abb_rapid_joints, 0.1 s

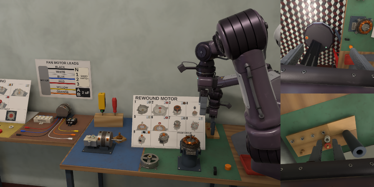R joints 94 62 -124 58 -64 17 72, 483 -570 857, 0 0 -100, -29 96 0, 23. L joints 163 17 -117 114 -55 62 -145, 342 21 1227, 0 0 -100, 41 -91 0, 110. Torso joints 754. Base. Camera 20 895 1606, 54 -77 -35, -82 -57 0
T_ROB_R: MoveAbsJ [93.8,62.4,-124.4,57.7,-63.6,17.5,71.8], vmax, fine, tool0;
T_ROB_R: g_MoveTo 23.5;
T_ROB_L: MoveAbsJ [162.8,16.5,-116.7,114.0,-55.0,61.7,-145.2], vmax, fine, tool0;
T_ROB_L: g_MoveTo 110.0;
Set_torso [754.4];
Set_base [0.0,0.0,0.0];

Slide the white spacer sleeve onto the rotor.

T_ROB_R: MoveAbsJ [91.2,61.5,-124.0,56.4,-61.6,18.0,72.3], vmax, fine, tool0;
Set_base [0.1,0.1,0.0];
